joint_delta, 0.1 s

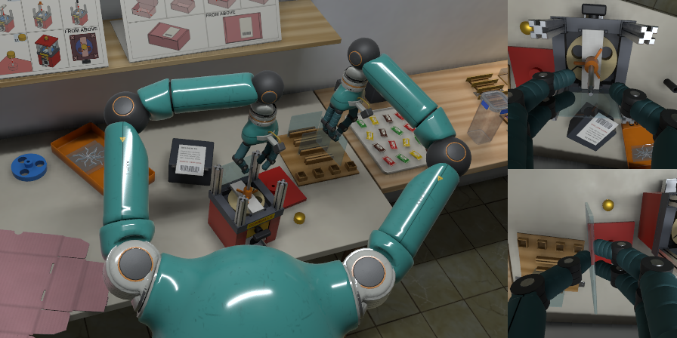R joints 138 72 -79 83 115 -107 -75, 535 -228 293, -3 6 -100, -52 85 7, 0, tips 0 -8 145, 12 7 146, -12 7 147. L joints 142 43 -73 94 116 -99 26, 430 -21 265, 0 0 -100, -51 86 0, 32, tips 0 25 145, 12 -24 146, -12 -24 146. Torso joints 348. Base. Camera -631 142 1318, 70 -11 -70, -3 -99 12

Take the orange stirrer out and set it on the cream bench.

R499500500501500501500500t500515492i500489495m500487494 L469509484527474530498501t500500500i500500500m500500500 B500500500
